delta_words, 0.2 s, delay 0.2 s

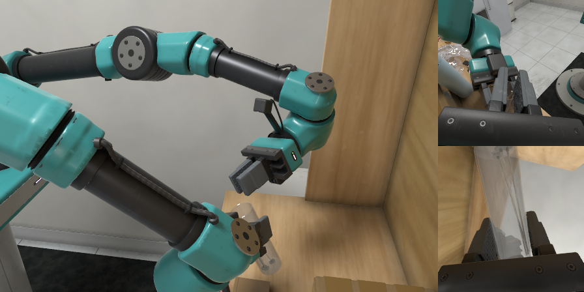R 58 477 545, 52 29 81, -83 42 38, 43. L 41 392 569, -71 28 -64, -55 35 76, 13. Camera 623, 0 49 87, 100 0 0

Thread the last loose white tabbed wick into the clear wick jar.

R right 50 down 3 away 16 tipaway 3 cw 10 tipleft 9 close 10 L right 10 up 39 away 46 tipaway 0 open 40
